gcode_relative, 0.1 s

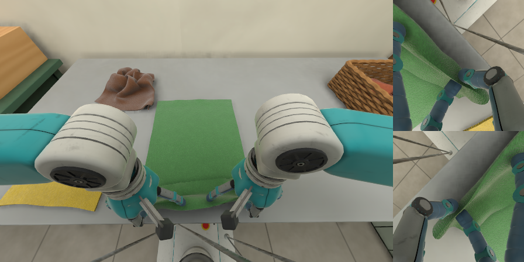R 212 -106 53, -12 -1 -99, 99 3 -12, 1, tips 0 -10 121, 76 0 122, 0 5 119, -75 0 122. L 198 107 52, -11 1 -99, -99 -4 11, 0, tips 0 9 121, 76 0 122, 0 -4 119, -75 0 121. Base. Head 0 54. Camera 148 0 394, 58 0 -81, 0 -100 0

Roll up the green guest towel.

T1 G91 G1 X4.9 Y0.0 Z2.3 A-0.5 B3.7 C0.0 S0.0
T2 G91 G1 X4.5 Y0.8 Z3.1 A0.0 B3.3 C0.0 S0.5
